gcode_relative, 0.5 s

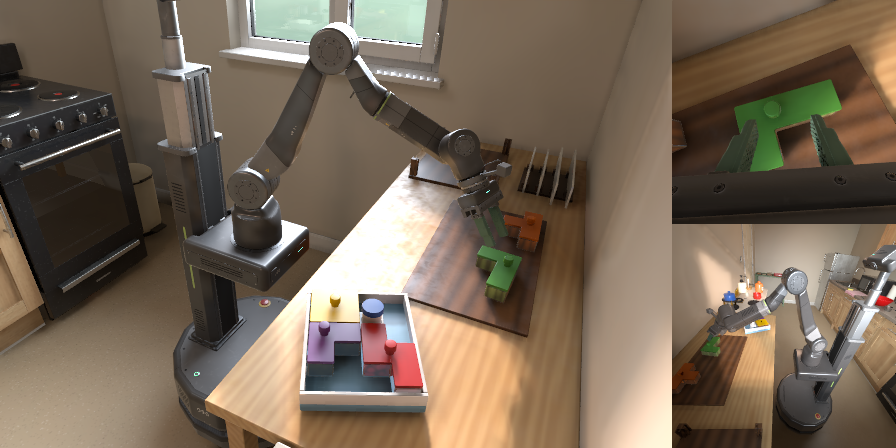R 715 34 920, 56 -18 -81, -29 -96 0, 52. Base. Camera 765 -932 1487, -37 77 -52, 89 45 3

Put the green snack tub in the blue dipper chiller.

G91 G1 X17.1 Y11.3 Z-17.9 A-0.2 B0.3 C-2.1 S52.1
